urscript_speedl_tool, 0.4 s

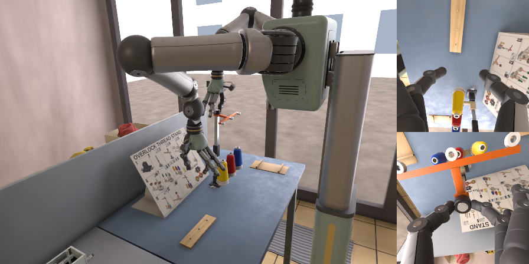R 72 303 1176, -4 100 3, -64 0 -77, 22, tips 0 -21 145, 23 82 144, 0 19 146, -23 78 145. L -28 455 887, 0 100 -1, -86 0 52, 54, tips 0 37 145, 23 -102 129, 0 -35 147, -23 -103 129. Base. Camera 701, -2 33 94, 100 5 0

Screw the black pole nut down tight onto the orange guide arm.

speedl(in_tool([-0.002, 0.000, 0.000, -0.01, 0.00, 1.98]), a=5) # right
rq_move(240) # right
set_thumb([0.000, 0.000, 0.000]) # right
set_index([0.000, 0.000, 0.000]) # right
set_middle([0.000, 0.000, 0.000]) # right
set_ring([0.000, 0.000, 0.000]) # right
speedl(in_tool([0.000, 0.000, 0.000, 0.00, 0.00, 0.00]), a=5) # left
rq_move(145) # left
set_thumb([0.000, 0.000, 0.000]) # left
set_index([0.000, 0.000, 0.000]) # left
set_middle([0.000, 0.000, 0.000]) # left
set_ring([0.000, 0.000, 0.000]) # left
set_base([0.000, 0.000, 0.000])
